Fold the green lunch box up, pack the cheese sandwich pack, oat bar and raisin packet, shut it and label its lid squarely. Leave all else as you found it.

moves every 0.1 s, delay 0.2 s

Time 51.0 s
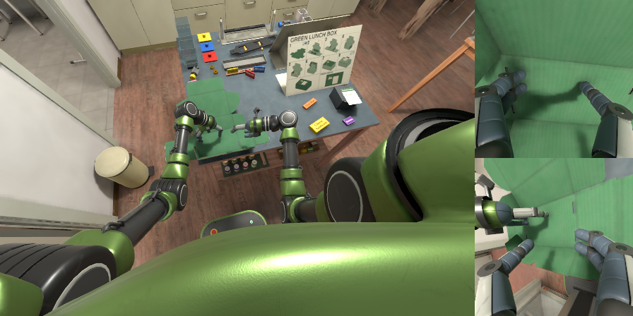C566 R504674363441578521581557516064t500459644i512540644m488540644e550651269 L464697372499600500597501525084t500551645i512449646m488450646e445638281

R512501464492510499500t500504493i500496493m500496493
R507505462492509499500t500505493i500496493m500496493
R504513463493509500500t500505495i500496495m500496495 Lt500502501
R503520468494509501500t500504499i500498500m500498500 Li500501500
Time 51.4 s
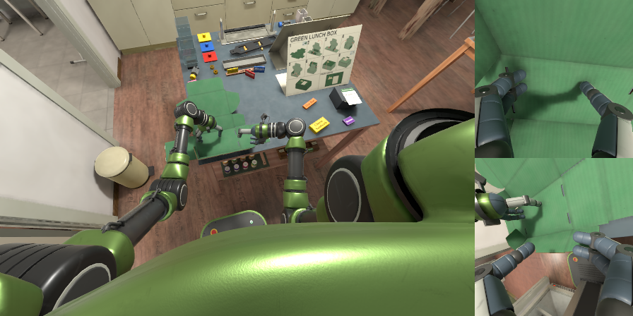C566 R510673353443580520582557502053t500464633i512534634m488534634e550651259 L464697372499600500597501525084t500551645i512450647m488450647e445638281

R502528478496508501500t500509496i500493498m500493498 Lt500503500
R502534489498506502500t500502499i500500499m500500499 Lt500503500
R502530496499504501500t500499500i500500499m500500499
R501520500
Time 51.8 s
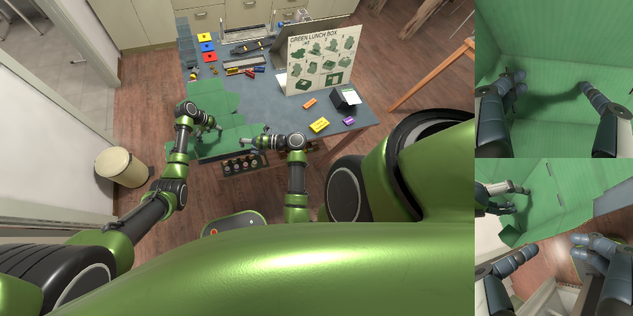C566 R511678344445581520581558492043t500470630i512530631m488530632e549650246 L464697372499600501597500525084t500551646i512450647m488450647e445638282

Lm500499501
hold
Lm500498501
hold
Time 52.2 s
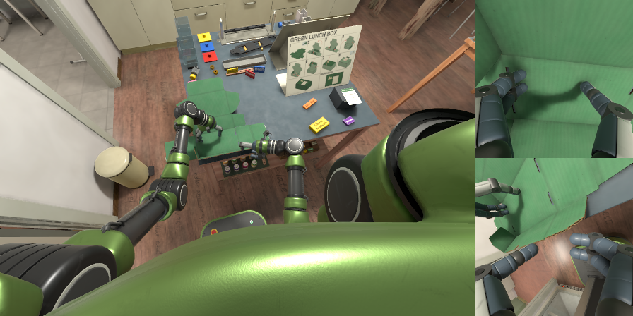C566 R511685343445580522580558489043t500469630i512530630m488530630e548649244 L464697372499600500597501525084t500551646i512450647m488450647e445638282

hold
R499499502500503501500 Lt500503500
R498499504500508501500 Li500499500m500498500
R497498505500512502500
R496498507500515502500
R496504514500513502500
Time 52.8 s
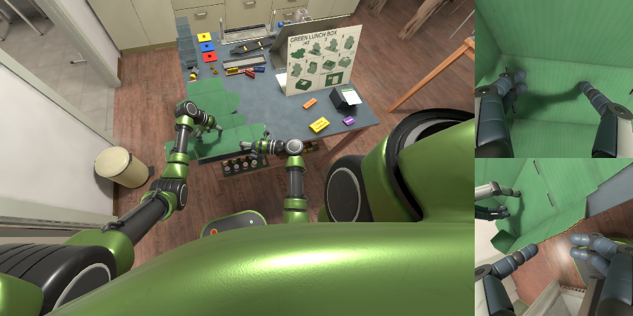C566 R511685344445580523580559487043t500469630i512530630m488530630e548649243 L464697372499600500597501525084t500551646i512450647m488450647e445638282

R496512526500509502500
R494515531501502502500 Lt500504500m500498501
R492513529501494502500
R490509524501489502500 Lm500497501
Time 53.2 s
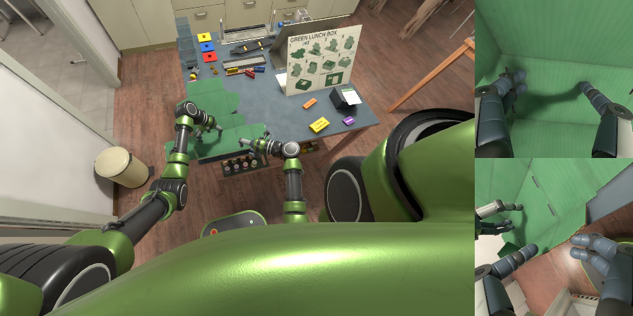C566 R510687349447579531576561475044t500469630i512530630m488530630e549649241 L464697372499600501597501525084t500551646i512450647m488450646e445638282

R489507520501485502500
R487504520501483501500
R484501521501481499500 Lm500497500
R481498523501480498500i500499501
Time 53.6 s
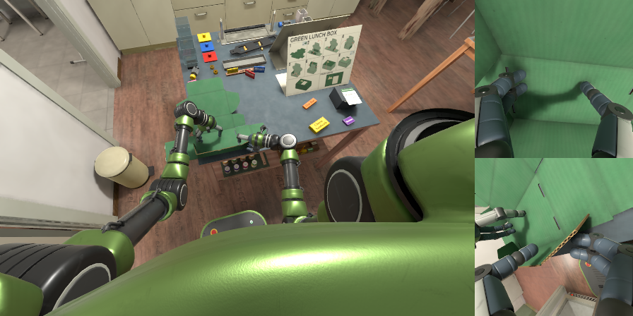C566 R507690356442577525576563484044t500469630i512531630m488530630e550650252 L464697372499600500597501525084t500551646i512450647m488450647e445638282

R479497524501479498500
R478497518501480497500i500498500
R477498508501482497500 Li500501500
R476498500500484497500m500499500 Lt500505500
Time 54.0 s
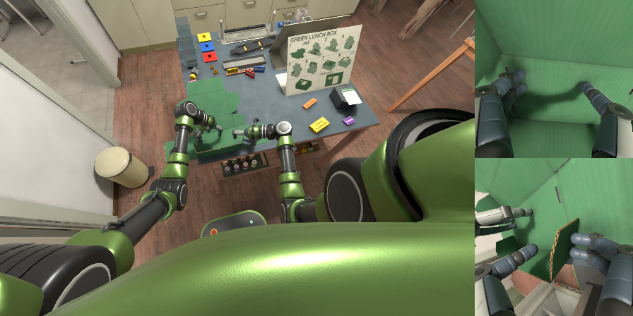C566 R501690363439578514579561502044t500469630i512531631m488530630e550651268 L464697372499600500597501525084t500551646i512449647m488450646e445638282

R474498495500485497500
R473500489500486496500
R472504480501485496500i500501500m500497500
R476506475501488497500 Lm500496501
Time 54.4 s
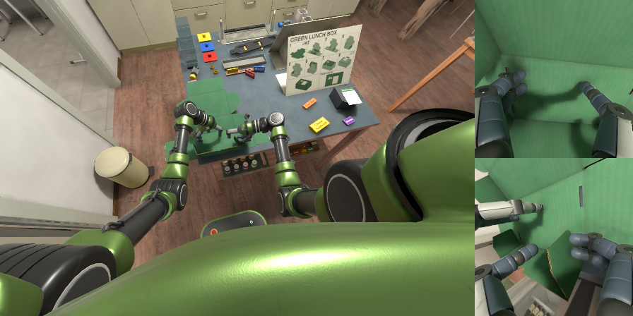C566 R494689363440580503579559516044t500469630i512529631m488531631e549649278 L464697372499600500597501525084t500551645i512449646m488450646e445638281

R482506472m500497500
R489504478500497499500
hold
hold
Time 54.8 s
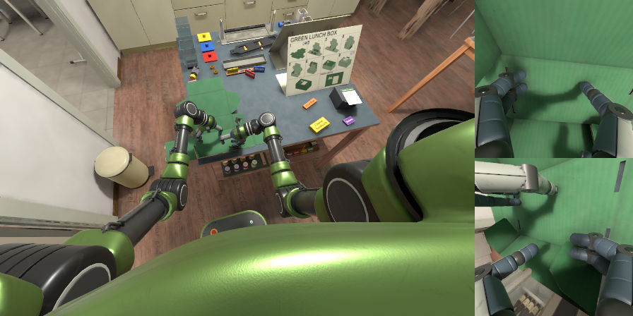C566 R487690357443582497579556526043t500469630i512530631m488530631e547649278 L464697372499600500597501525084t500551645i512450646m488450647e445638281

Lt500505500
R504496507
R511490519m500501500
R523485523m500501500 Lm500495500
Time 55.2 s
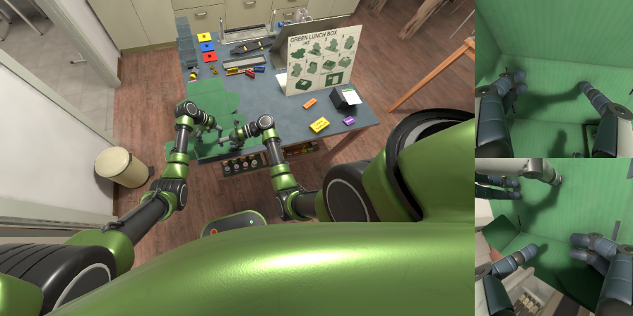C566 R486691354443582497579555526043t500469630i512530631m488529631e547650276 L464697372499600500597501525084t500551645i512450647m488450647e445638281

R535482520
R539484506m500501500
R538488491
R534492480
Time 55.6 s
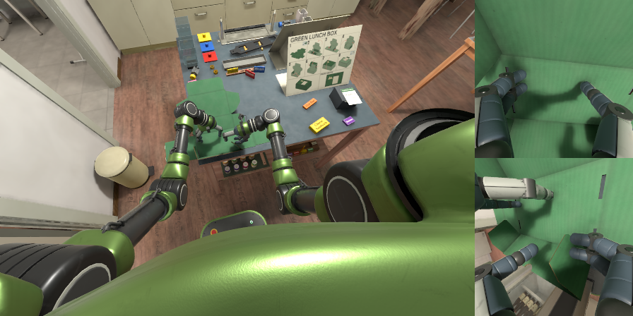C566 R493687360443582497579556526043t500469630i512530631m488529631e548649280 L464697372499600500597501525084t500551645i512450646m488450647e445638281

R531494475
R526494492502501500500 L500509498503500502500i500499500
R520495518506502500500 L500508497507500503500
R515495542509504501500 L500508496512500505500i500500501
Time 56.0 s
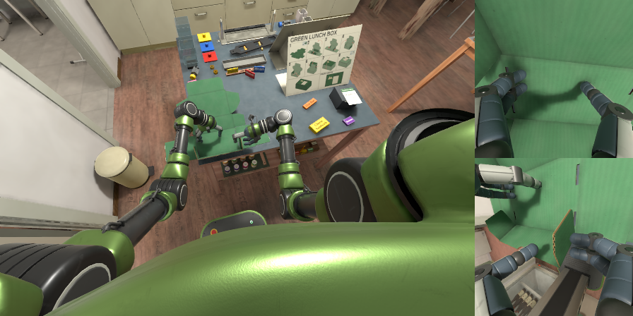C566 R504684354443582497579556526043t500469630i512530631m488530631e550650276 L464697372499600500597501525084t500551645i512450646m488450647e445638281

R512496556511505501500 L500508495514500506500i500501500
R509499561512506501500 L500508494516500507500i500501500
R506502562512506501500 L501508494516500507500
R501507562513506502500 L500509494516500507500
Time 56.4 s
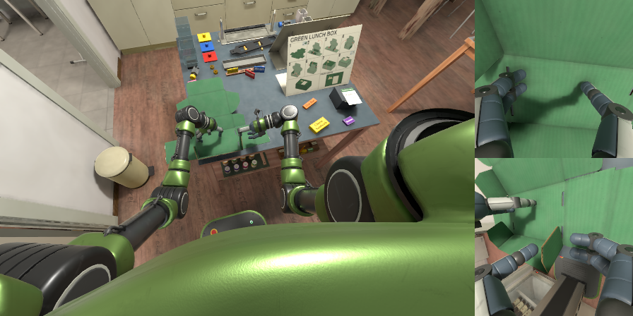C566 R509682366442581507579554528043t500469630i512530631m488530631e551649280 L464697372495599512597502525085t500552645i512450647m488449646e445641276

R497512561514506502500 L500509494516500507500
R493516560515506503500 L500509494516500507500
R491518559515506502500 L500509495515500507500t500503500
R492524551512505502500 L500509495512500506500
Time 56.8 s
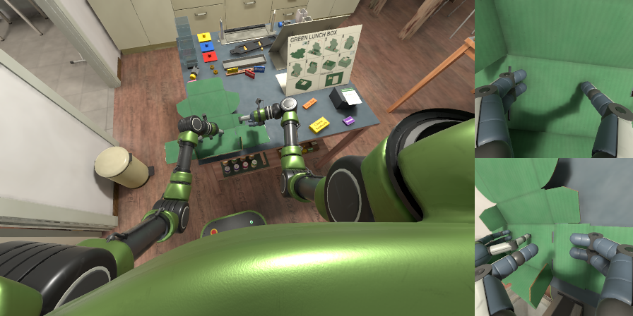C566 R509685386441578521580552530043t500469630i512530631m488530631e552646292 L465697371489595529597503526086t500552645i512450647m488449646e446645266

R493531540
R485529523 Lm500497501
R473520507 Lt500502500
R472503492501499499500
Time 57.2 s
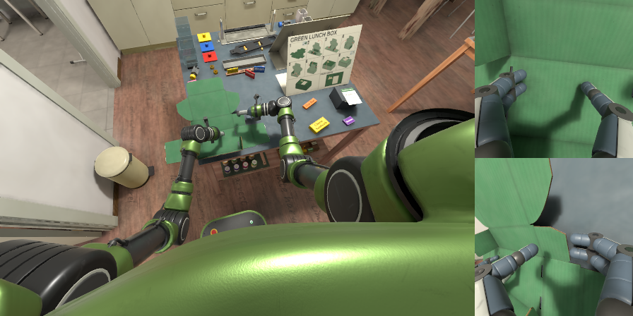C566 R507692402440573533580550533043t500469630i512530631m488530631e552641304 L465696370484590541596505527086t500552645i512450647m488449646e446648257

R482487481500497498500
R491476473500494502500
R494471468500489507500 Lm500498501
R488475465501487510500 Lt500502501
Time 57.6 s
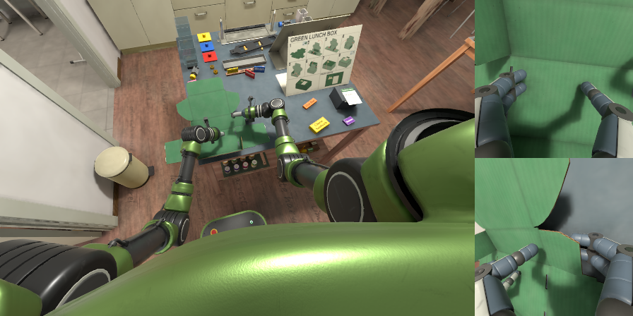C566 R500693400441574533580549534044t500469630i512530631m488530631e549640305 L465696370484590541596505527085t500552645i512450647m488449647e446648257

R481480465502487508500
R473489469504490505500m500498500 Lt500501501
R467496474505494501500 Lm500497500
R463506482506497499500 Lt500497500i500502500m500501500
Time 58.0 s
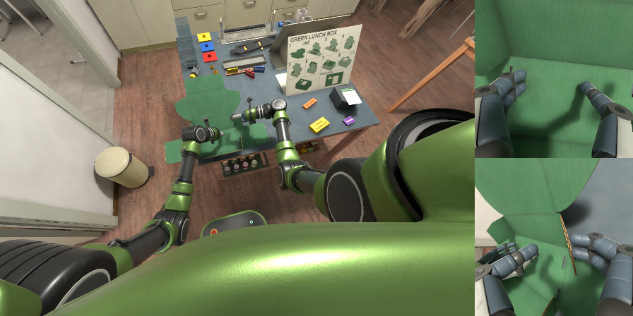C566 R496685390431568526571555544044t500469630i512530631m488531631e549643299 L465696370484590541596505527085t500552646i512450647m488449647e446648257

R461513490507500497500m500497499 Lt500492500i500506500m500505500
R464520498506501497500i500499500m500498499 Lt500488500i500509500m500508500
R469524503504502497500m500499500 Lt500490500i500505500
R478520505 L497509498t500493500i500501500m500507500
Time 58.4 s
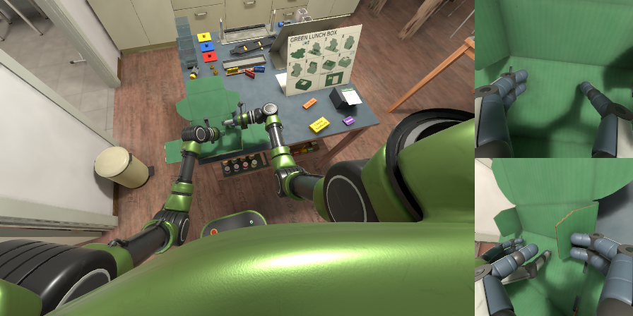C566 R485687384431567528570551550044t500469630i512531631m488529630e546645294 L465696370484590542596505527083t500551645i512454647m488448646e446648257

R487513504 Lt500496500i500497500m500506500
Rm500501500 Lt500498501i500496500m500505501
Lt500498501i500496500m500504501
R507493498 Lt500499501i500497500m500503501
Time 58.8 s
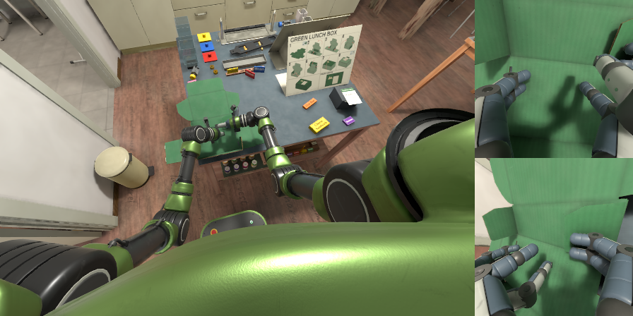C566 R478693385433568530572548550043t500469630i512530631m488529630e544645295 L465696370484590542596505527081t500550645i512456647m488448646e446648257

R518482495t500502500i500498500m500499501 Li500497500
R532478498498502498500t500505500i500495500m500496501
R542481503496504495500t500505500i500495500m500495500 Lm500502501
R538489510489504489500t500505500i500495500m500495500 Lt500499501
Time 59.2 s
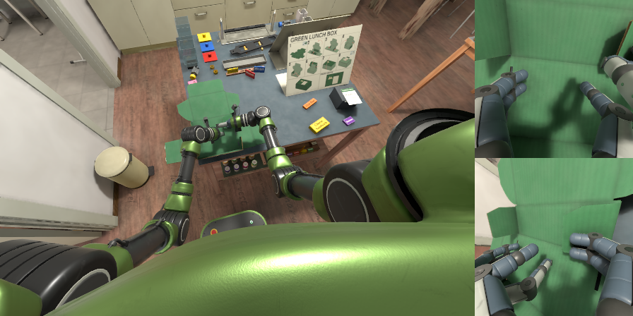C566 R481690385433568530572548550042t500470630i512529631m488529631e545645294 L465696370484590541596505527083t500551645i512452647m488449646e446648257

R525497515481503483500t500505500i500495500m500495500
R512501517474502479500t500505500i500495500m500495500
R504504517470502476500t500505500i500495500m500495500 Li500499500m500501500
R502505518468502475500t500505500i500495500m500495500
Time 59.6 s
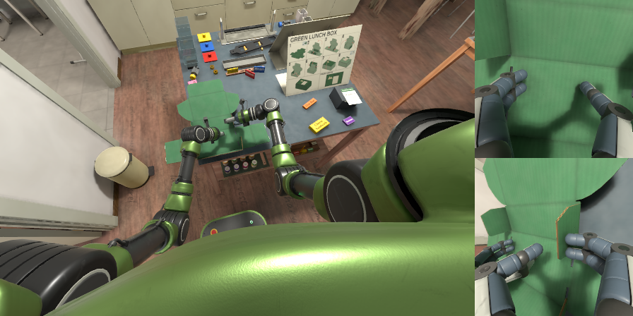C566 R491687387441576526578546544031t500476630i512524631m488524631e547645295 L465696370484590542596505527083t500551645i512451647m488449646e446648257

R501505518468502474500t500505500i500495500m500495500
R500505517470502476500t500505500i500495500m500495500
R500505516474503477500t500505500i500495500m500495500
R500504512478503480500t500505500i500495500m500495500
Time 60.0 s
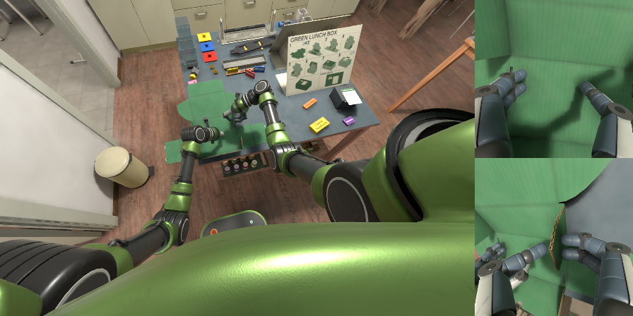C566 R493689392463593499589536528019t500482630i512518631m488518631e542635313 L465696370484590542596504526084t500551646i512451647m488449646e446648257

R501502508486502486500t500505500i500495500m500495500
R500501503492501492500t500505500i500495500m500495500
Rt500505500i500495500m500495500
Rt500505500i500495500m500495500
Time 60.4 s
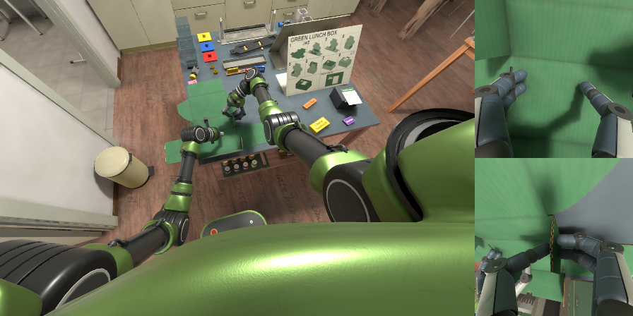C566 R494691396484595474596521518005t500489630i512511631m488511631e536618331 L465696370485590542596504526084t500551646i512451647m488449646e446648256

Rt500501499i500499499m500499499
Rt500508494i500494496m500493496
Rt500515487i500488492m500488492
Rt500519483i500485489m500484489
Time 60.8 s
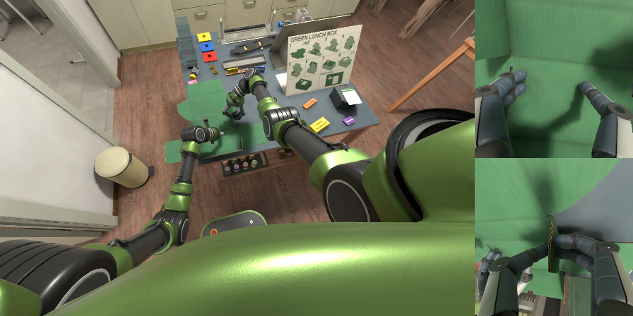C566 R494691396486595472597519517001t500491630i512509631m488509631e535615334 L465696370485590542596504526084t500551646i512451647m488449646e446648256

Rt500518485i500485490
hold
Ri500485491
R499498499503500501500
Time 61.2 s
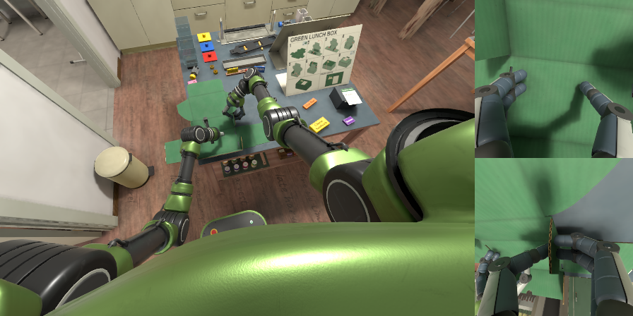C566 R494691396487595472597519518000t500493628i512508630m488509630e535615334 L465696370485590542596504526083t500550646i512451647m488449646e446648256

R500496495509500501500
R500494492514499501500
R501493488521499501500
R502493485527499502500
R502493482532500502500
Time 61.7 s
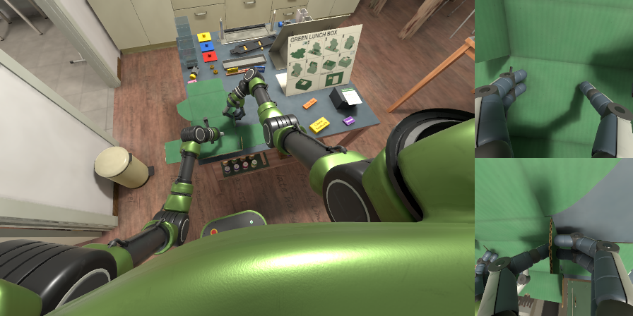C566 R495691395487597479596518520000t500493628i512508630m488509630e536622328 L465696370485590542596504526083t500550646i512451647m488449646e446648256

R503494480535501502500
R503496479537502502500
R503497479537502503500
R504499479537503503500
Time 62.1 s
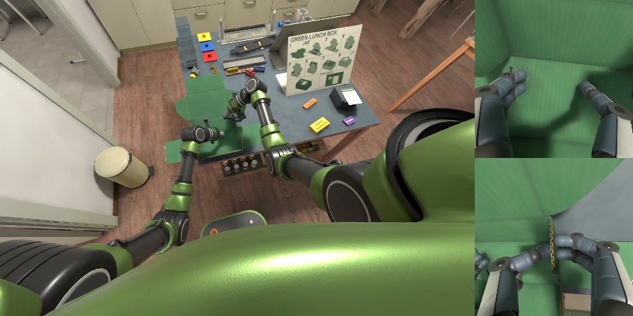C566 R495689392486599504596512525000t500493628i512508630m488509630e540638307 L465696370485590542596504526083t500550646i512451647m488449646e446648256

R504501479537503503500t500516488i500485490m500483489
R504503480537504503500
R504505480537505503500
R504505483530505502500 L499501498
